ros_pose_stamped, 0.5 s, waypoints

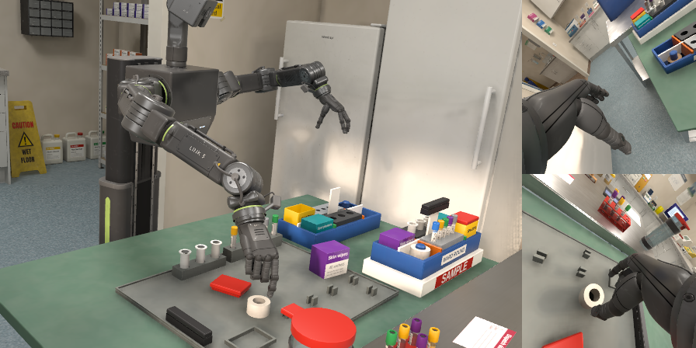R 646 -536 72, 0 0 -100, 80 -60 0, 41, tips 13 3 104, 12 75 105, 6 37 62, -8 34 56, -18 33 50. L 456 358 230, 0 0 -100, -100 0 0, 81, tips 13 10 103, 18 -89 104, 3 -90 105, -11 -90 102, -24 -88 86. Base. Camera 1030 -1410 552, -41 87 -27, 89 44 9
right_pose: {position: {x: 0.6456, y: -0.5361, z: 0.0725}, orientation: {x: 0.895, y: 0.446, z: -0.002, w: 0.000}}
right_gripper: {position: 0.0406}
right_thumb: {thumb_x: 0.0126, thumb_y: 0.0028, thumb_z: 0.1044}
right_index: {index_x: 0.0124, index_y: 0.0752, index_z: 0.1053}
right_middle: {middle_x: 0.0056, middle_y: 0.0367, middle_z: 0.0624}
right_ring: {ring_x: -0.0081, ring_y: 0.0337, ring_z: 0.0555}
right_little: {little_x: -0.0182, little_y: 0.0327, little_z: 0.0501}
left_pose: {position: {x: 0.4562, y: 0.3582, z: 0.2296}, orientation: {x: 0.707, y: -0.707, z: 0.000, w: 0.001}}
left_gripper: {position: 0.0806}
left_thumb: {thumb_x: 0.0126, thumb_y: 0.0104, thumb_z: 0.1033}
left_index: {index_x: 0.0177, index_y: -0.0891, index_z: 0.1042}
left_middle: {middle_x: 0.0034, middle_y: -0.0896, middle_z: 0.1052}
left_ring: {ring_x: -0.0105, ring_y: -0.0901, ring_z: 0.1021}
left_little: {little_x: -0.0237, little_y: -0.0879, little_z: 0.0857}
base: {forward: 0.0000, left: 0.0000, turn_left: 0.000}

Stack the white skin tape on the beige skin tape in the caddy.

right_pose: {position: {x: 0.6436, y: -0.5348, z: 0.0441}, orientation: {x: 0.895, y: 0.446, z: 0.001, w: 0.001}}
right_gripper: {position: 0.0395}
right_thumb: {thumb_x: 0.0126, thumb_y: 0.0043, thumb_z: 0.1044}
right_index: {index_x: 0.0123, index_y: 0.0737, index_z: 0.1053}
right_middle: {middle_x: 0.0056, middle_y: 0.0366, middle_z: 0.0624}
right_ring: {ring_x: -0.0082, ring_y: 0.0335, ring_z: 0.0551}
right_little: {little_x: -0.0180, little_y: 0.0327, little_z: 0.0502}
left_pose: {position: {x: 0.4562, y: 0.3581, z: 0.2297}, orientation: {x: 0.707, y: -0.707, z: 0.000, w: 0.001}}
